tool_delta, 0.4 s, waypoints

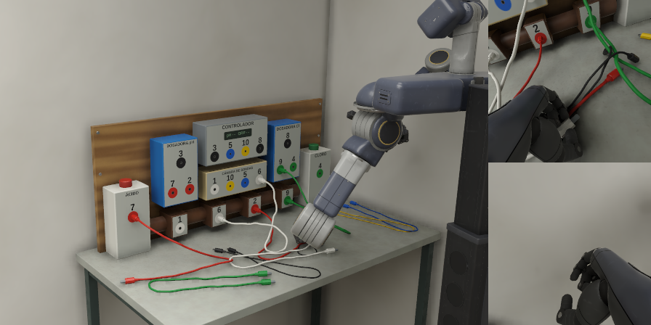R 530 472 2004, 29 84 47, 75 -50 44, 13, tips 17 27 106, 17 67 107, 6 43 74, -10 40 66, -21 39 59. L 238 773 1833, 25 93 26, 72 0 -70, 6, tips 18 -32 103, 19 -61 102, 6 -45 71, -10 -40 64, -21 -39 57. Base. Camera 769, 0 26 97, 100 -1 0

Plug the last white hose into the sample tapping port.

R500500500500500500501t500499500i500500500m500500501r500500499l500500500 L499501502499500500520t498513504i497484508m500500504r500500502l500500501 B500500500
